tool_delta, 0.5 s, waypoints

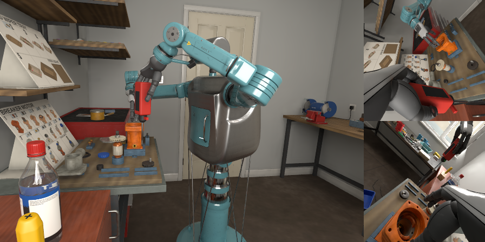R -226 190 1049, 0 100 -2, 17 -2 -98, 96, tips 15 -12 123, 24 106 124, 6 101 125. L -126 62 718, -26 94 -22, 64 0 -77, 36, tips 15 -21 124, 20 -72 126, 4 -72 126. Base. Camera 392, 1 19 98, 100 -3 0

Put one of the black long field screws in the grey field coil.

R512479500500500491497t500510501i500495501m501500500 L500500499500500500485t500474493i500518495m500509497 B500500500
